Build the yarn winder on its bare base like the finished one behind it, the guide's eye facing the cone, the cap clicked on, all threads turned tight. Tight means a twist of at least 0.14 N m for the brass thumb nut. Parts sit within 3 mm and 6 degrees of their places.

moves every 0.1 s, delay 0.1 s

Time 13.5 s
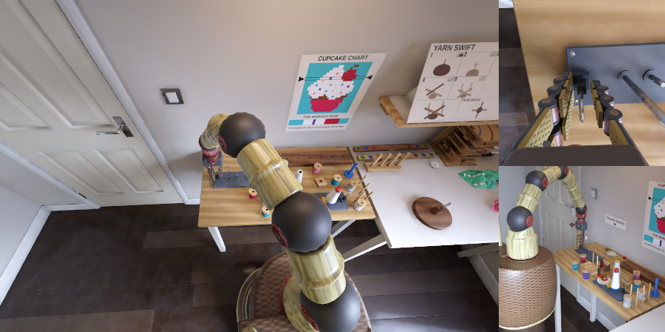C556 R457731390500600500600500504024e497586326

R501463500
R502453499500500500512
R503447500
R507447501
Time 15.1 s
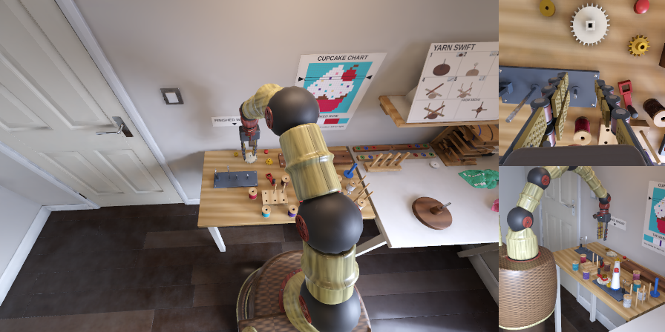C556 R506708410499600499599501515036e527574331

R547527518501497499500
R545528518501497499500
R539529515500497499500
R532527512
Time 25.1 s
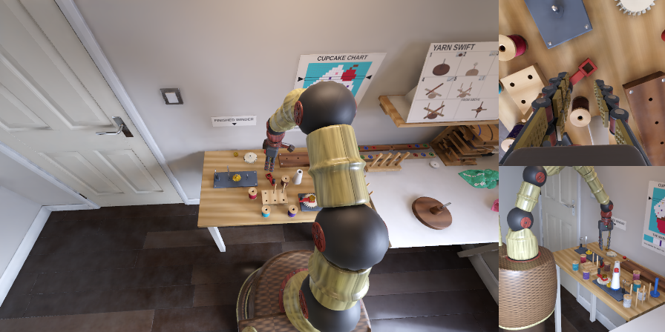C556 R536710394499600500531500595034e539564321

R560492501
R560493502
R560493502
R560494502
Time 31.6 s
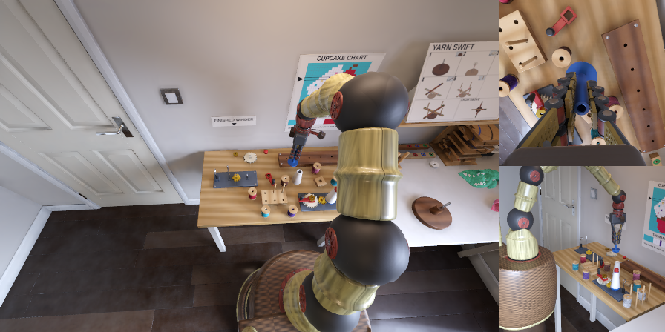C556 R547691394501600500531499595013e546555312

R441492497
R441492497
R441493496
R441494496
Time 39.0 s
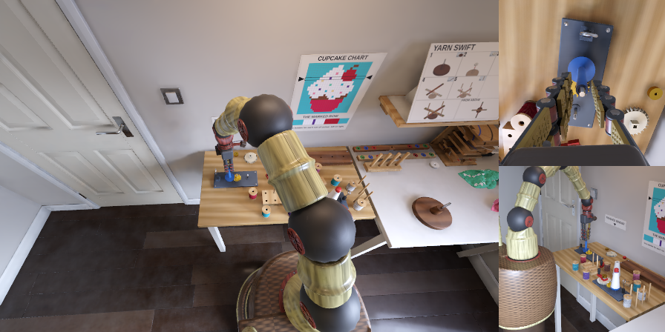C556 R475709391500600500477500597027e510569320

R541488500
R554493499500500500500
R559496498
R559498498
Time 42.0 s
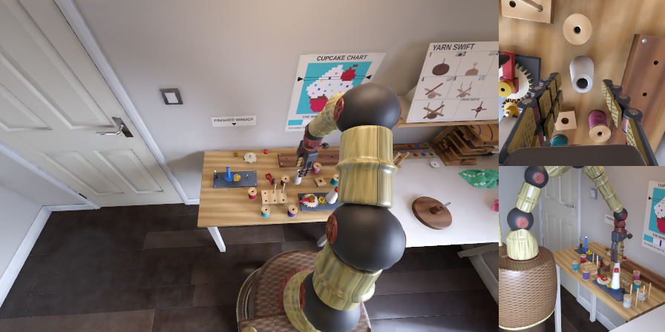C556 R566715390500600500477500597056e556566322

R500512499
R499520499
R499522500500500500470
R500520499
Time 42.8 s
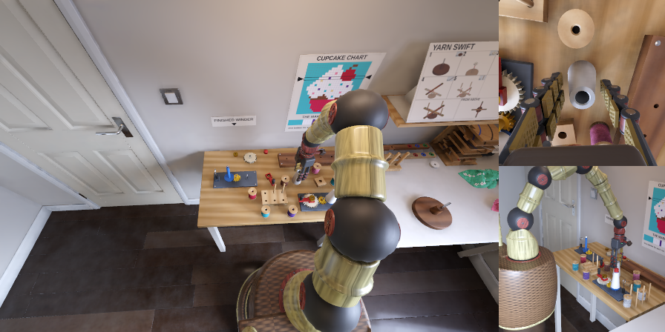C556 R566726390500600500477500597044e557573327

hold
hold
hold
hold
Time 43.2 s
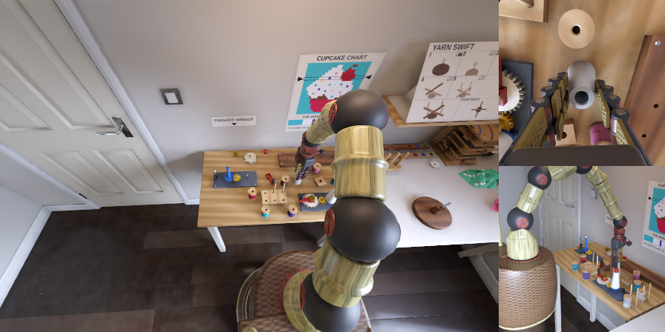C556 R566726390500600500477500597035e557573327

R500489499
R500479499
R498464500
R493457499
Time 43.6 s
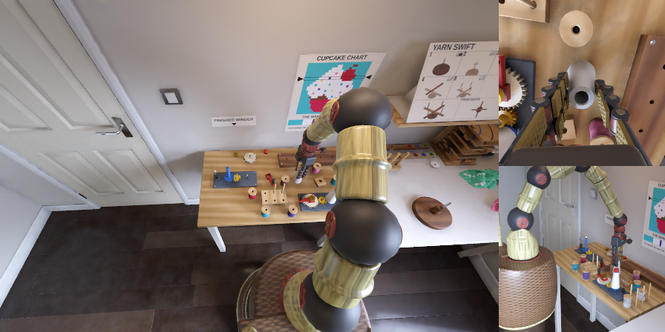C556 R566719389500600500477500597035e556568323

R481453500
R468457499
R456463500
R450469500
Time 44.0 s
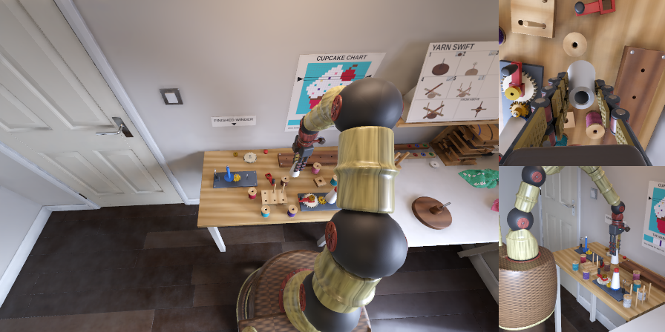C556 R555703390500600500477500597035e549559316

R447475499
R446477499
R445480499
R445482499
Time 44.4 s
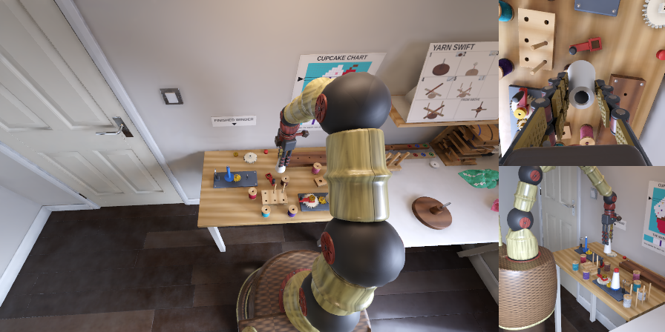C556 R534694390501600500477500597035e540554311

R444484500
R444486500
R444487500
R445489500
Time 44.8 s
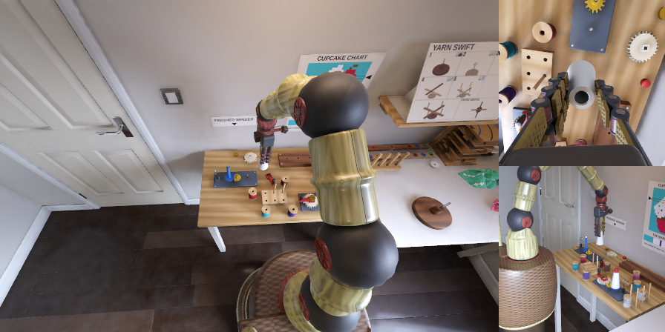C556 R512689391501600500477500597035e530554310

R445490499
R444492499
R445493499
R448495500
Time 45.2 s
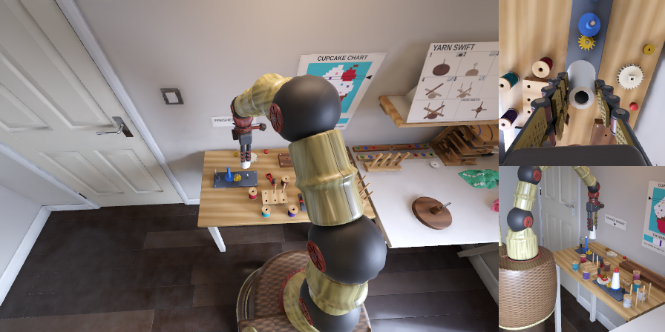C556 R487686391501600500477500597035e520556310

R457498499
R466501500
R479505499
R489508499
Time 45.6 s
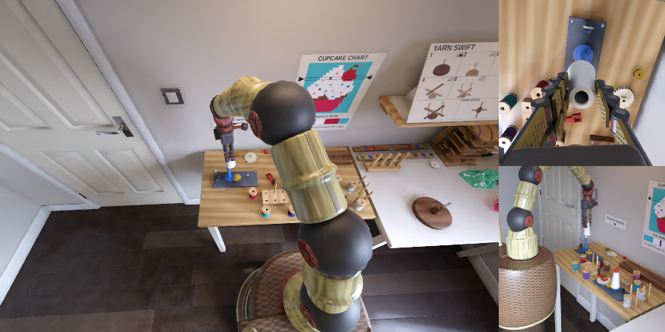C556 R475687391501600500477500597035e514559312

R497506499
hold
hold
hold
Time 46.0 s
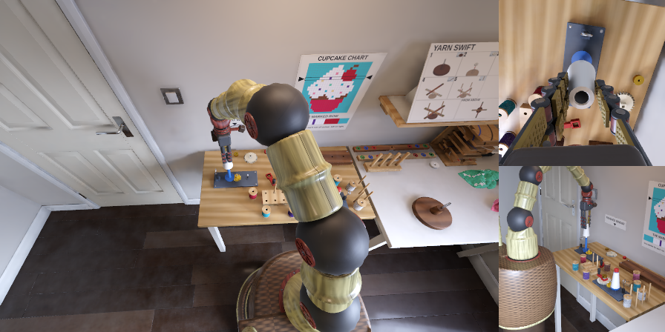C556 R473689391500600500477500597035e513560313

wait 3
R503497499
hold
hold
R501498499
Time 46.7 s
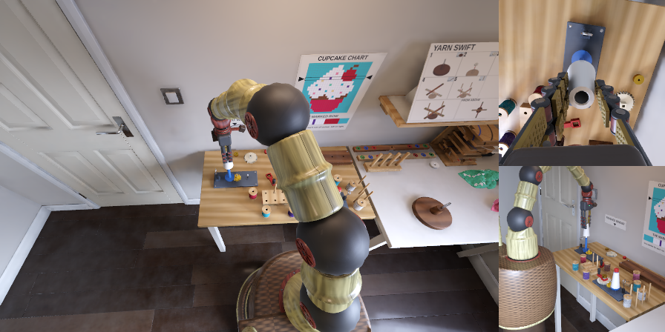C556 R474689391500600500477500597035e513560313

hold
hold
R501499499
R501500500
R501501500
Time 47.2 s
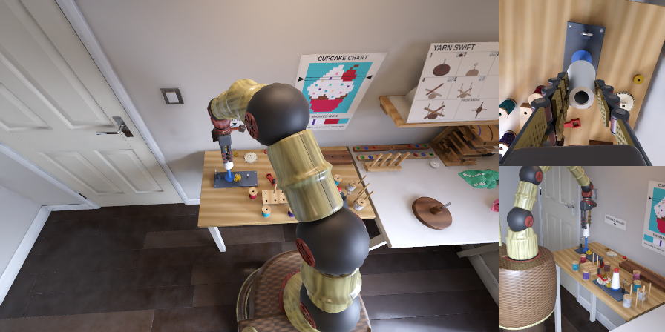C556 R474689391500600500477500597035e513560313

R501502500
R501503499
R501503498
R501503498
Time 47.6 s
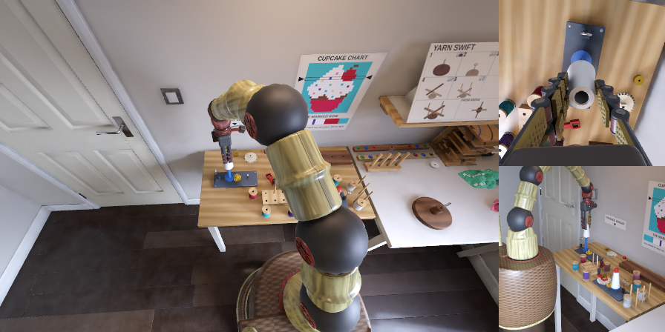C556 R474691392500600500477500597035e512561314

R501503499
R501503499
R501503499
R502503499
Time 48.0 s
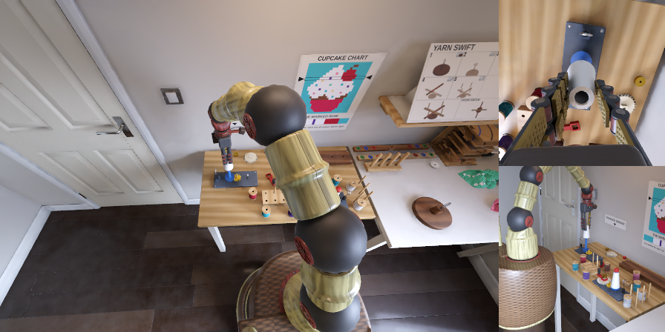C556 R474693392500600500477500597035e512562314

R502503499
hold
R501500499
R501498499
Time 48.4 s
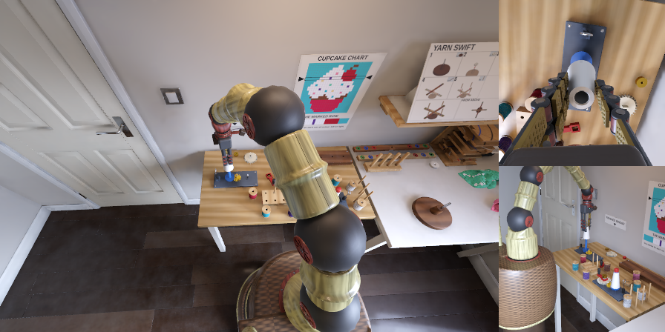C556 R474694392500600500477500597035e512563315

hold
hold
R501506499
R501516499
R501527499
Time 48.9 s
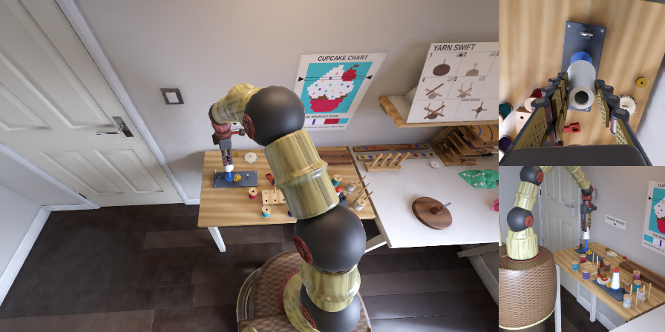C556 R474696392500600500477500597035e511564316

R501532499
R501534499
R501533499
R501526499
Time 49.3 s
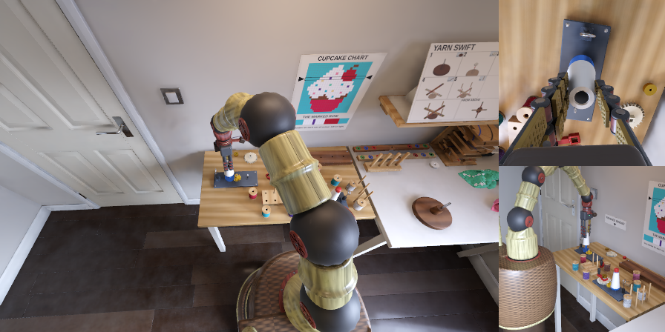C556 R474710392501600500477500597035e509571321

R502518498500500501513
R501507499
hold
Re497501505
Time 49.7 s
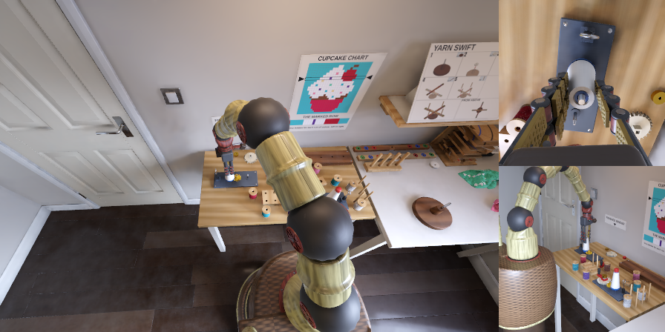C556 R474717391500600500477500597037e508574323

hold
hold
hold
hold
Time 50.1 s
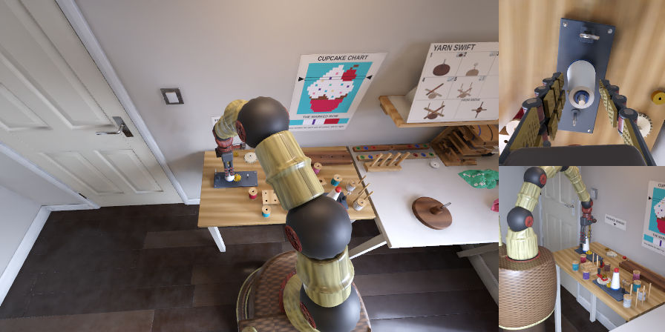C556 R474717391500600500477500597048e508574323

R502488499
R502478499
R503466501
R506462502500500500509
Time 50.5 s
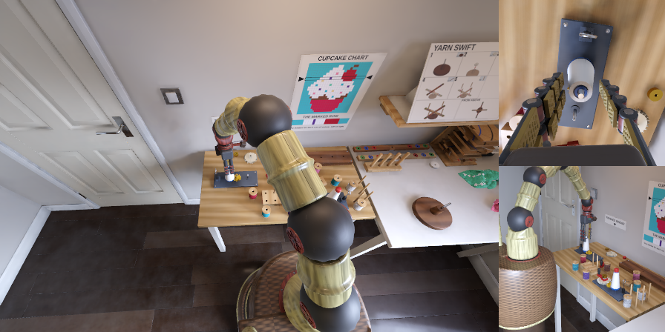C556 R474708392500600500477500597048e509570321

R516464513500501500500
R528474523500503499500
R538490532500504500500
R542501536500504500500
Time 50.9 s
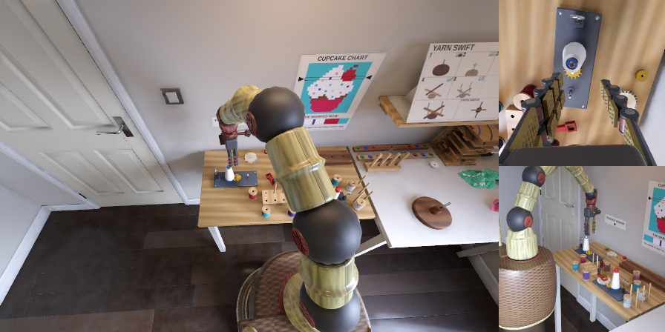C556 R483700400500600500480500598056e515567322

R544510536500504500500
R543514536500504500500
R542518535500505500500
R541520534501505499500
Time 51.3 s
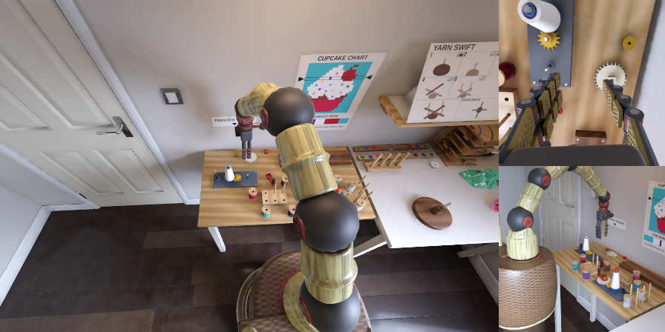C556 R500706414499600499486501599057e523575331

R541523533501504499500
R540525533501503500500
R539528532501504500500
R537529531501504500500
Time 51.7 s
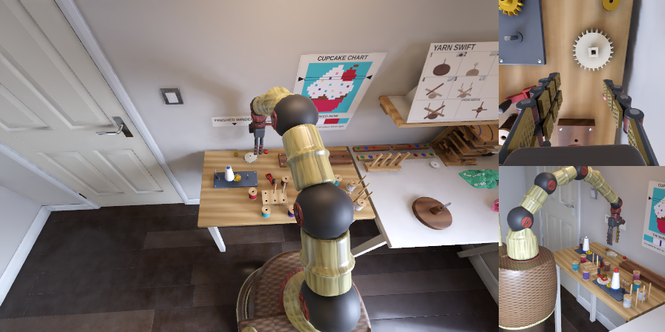C556 R515716428499600499492501600057e530588341

R533531527501503499500
R527530523502503500500
R517526513
R509518505
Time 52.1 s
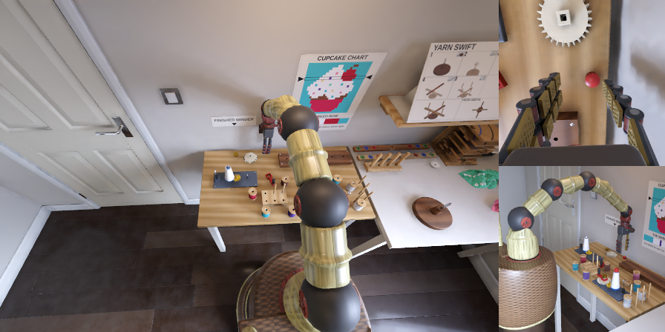C556 R526729437499600499496501600057e535602348

R503508501501500499500
hold
hold
hold
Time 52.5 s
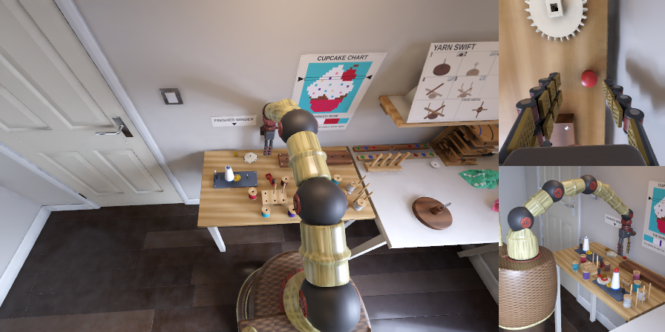C556 R527731438500600500496500600057e535604349

hold
R501507499
R501516498500500500460
R501520498500500500460
R500516499501500500460
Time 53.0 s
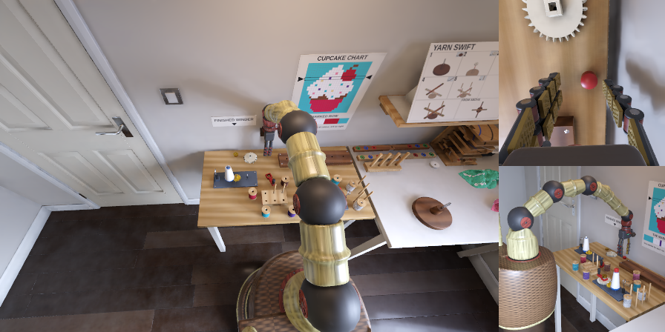C556 R527736437500600499496501600057e535607351

R500509498
R501502498
R501497499500500501462
hold
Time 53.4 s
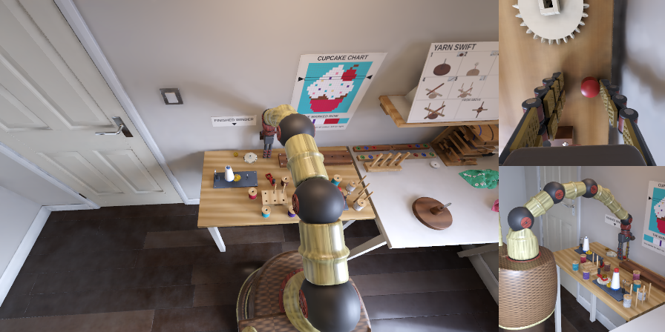C556 R527739437500600500496500600041e535609351

hold
hold
hold
hold
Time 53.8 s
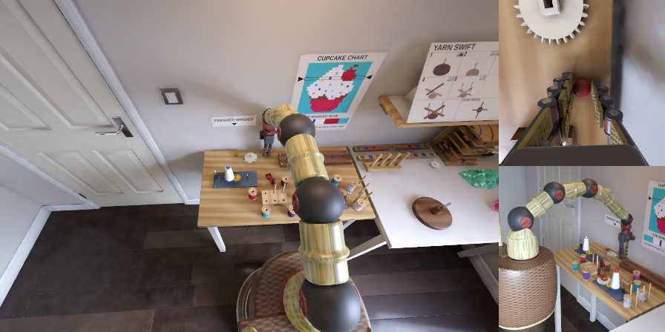C556 R527739437500600500496500600024e535609351

hold
R501489498
R499479497
R495464494
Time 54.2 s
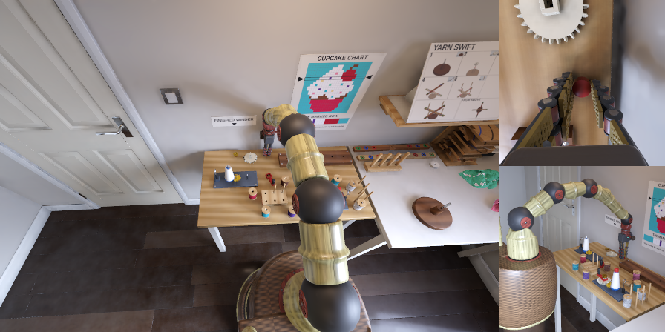C556 R527738437500600500496500600024e535606350

R490457489
R482453483
R475455477
R469460472
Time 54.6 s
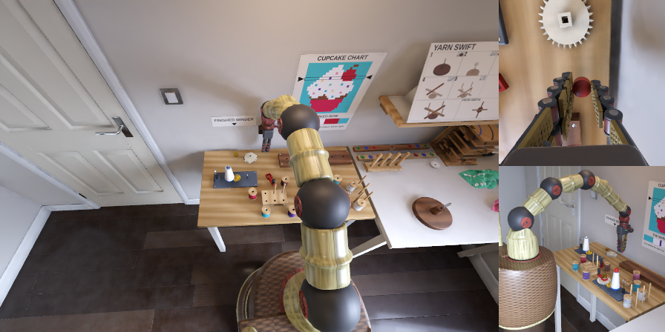C556 R521721432500600501496499600024e532591343

R467465470
R464470467
R463473466
R461477464
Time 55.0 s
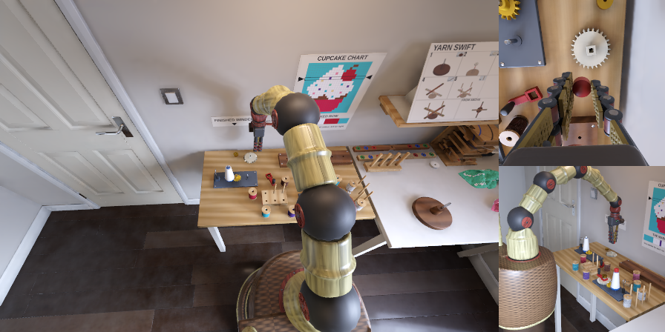C556 R508708421500600501496499600024e525577333

R461480463
R460483463
R460485463
R460489463
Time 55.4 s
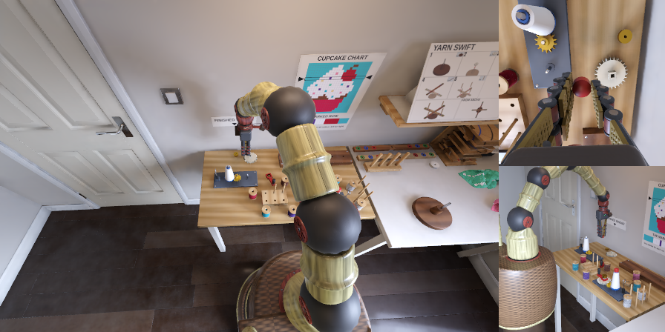C556 R492701407500600501496499600024e518569324

R461492465
R467497469
R475500476
R485506484
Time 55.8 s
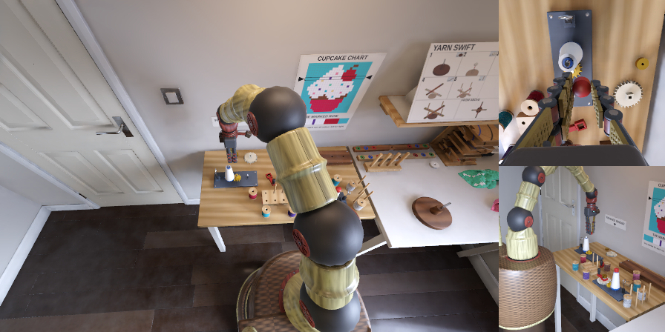C556 R477699394501600500496500600024e512565318

R493508492
R498507496
hold
hold
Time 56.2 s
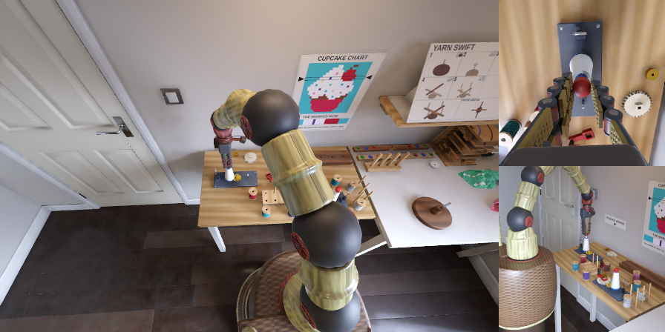C556 R474702392500600500496500600024e511566318

R501498498
hold
hold
hold
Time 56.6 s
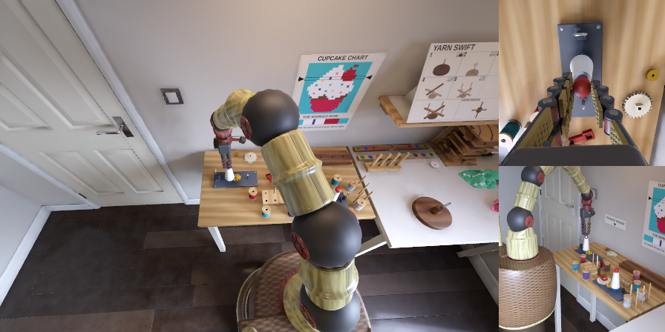C556 R474702391500600500496500600024e510566318

R501499500
R501501499
R501502499
R501503499
R501503499
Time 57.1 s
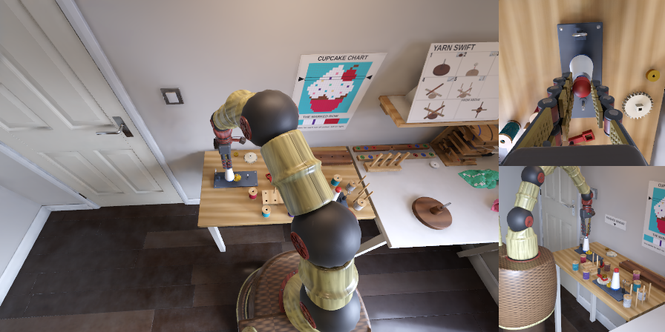C556 R474703391500600500496500600024e510567318

R501504499
R501504499
R501503499
R501501499
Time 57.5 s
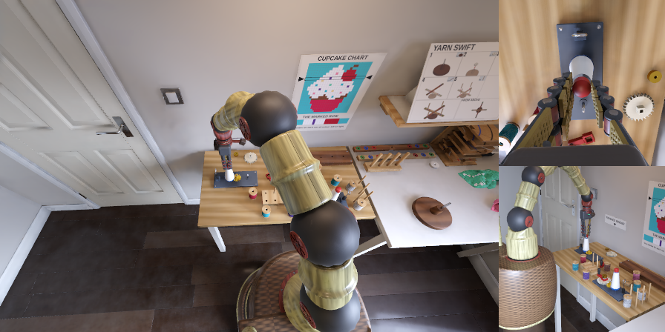C556 R474706391500600500496500600024e510568319

hold
hold
R501501499
R502504498
R502506497
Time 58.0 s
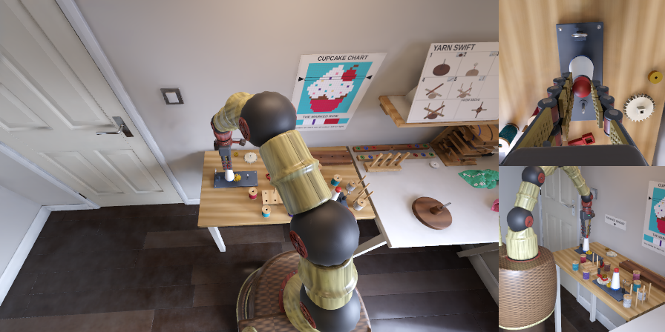C556 R473706392500600500496500600024e510568319

R502509497
R502511496
R503512496
R503513496
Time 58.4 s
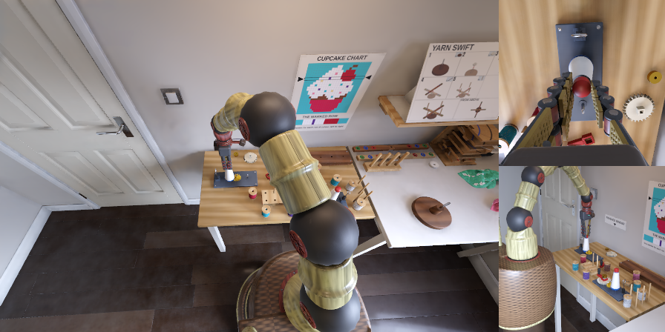C556 R473706393500600501496499600024e509569321

hold
hold
R503511496
R502508496
R502505497
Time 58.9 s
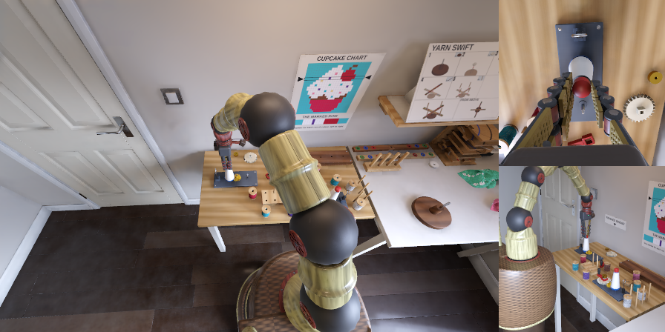C556 R473707393500600501496499600024e509569321

R502504497
hold
hold
R502501498
R501498499
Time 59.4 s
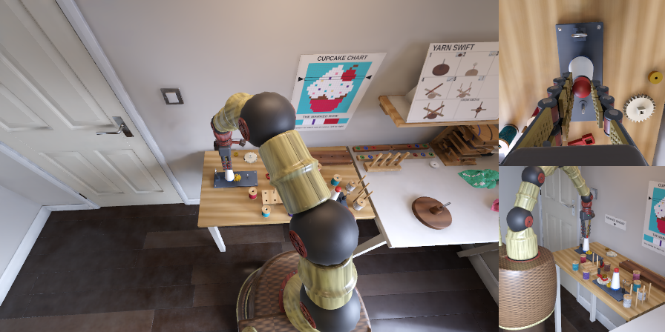C556 R473707392500600500496500600024e509569320

R501497499
hold
hold
hold
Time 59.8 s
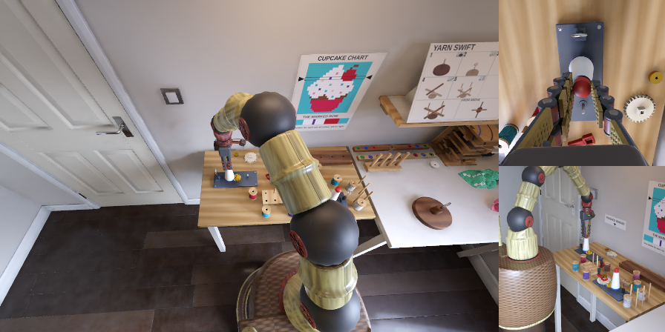C556 R474706391500600500496500600024e510568319

hold
R501497499500500500513
hold
hold
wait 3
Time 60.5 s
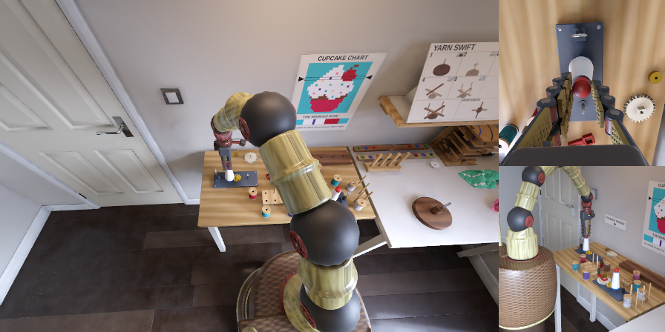C556 R473706392500600500496500600036e510568319

hold
hold
R502494499
R502485499
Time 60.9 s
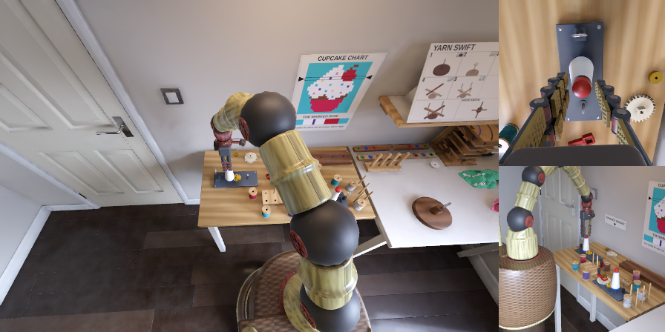C556 R474706391500600500496500600037e510568319

R504477503
R510474511500499500500
R519482522500498500500
R527494534500498500500
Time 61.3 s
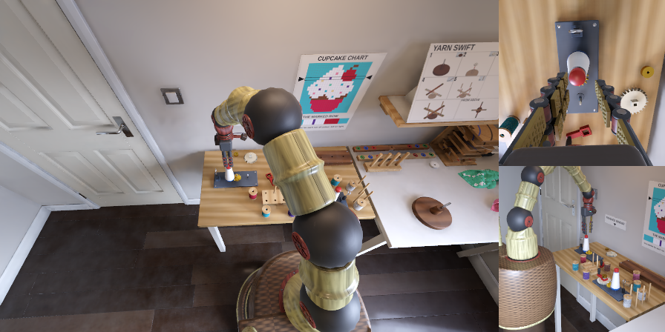C556 R477697396500600500494500600037e513565319

R532509540500498500500
R532517542500497500500
R531523539500497500500
R530526537501497500500
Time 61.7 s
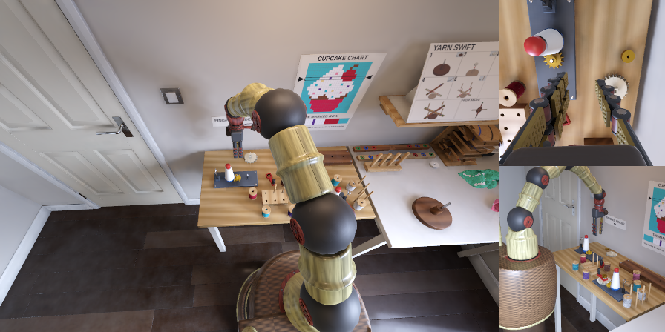C556 R489704412500600499491501600037e517575329

R528530534
R527534532501498500500
R523537528501498500500
R518538522
